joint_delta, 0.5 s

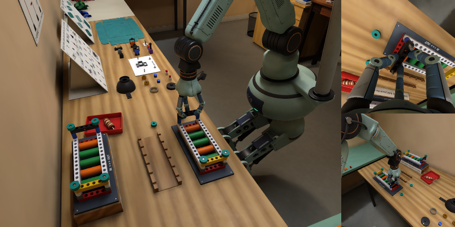R joints -16 18 110 -1 40 -76, 414 137 89, 0 4 -100, -5 100 5, 29, tips 0 -7 147, 24 19 147, -23 20 147. Torso joints 151. Base. Camera 647 838 683, -17 -75 -64, -97 25 -3

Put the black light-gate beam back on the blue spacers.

R499506501499492502485t500504498i500497500m500497500 B500500500
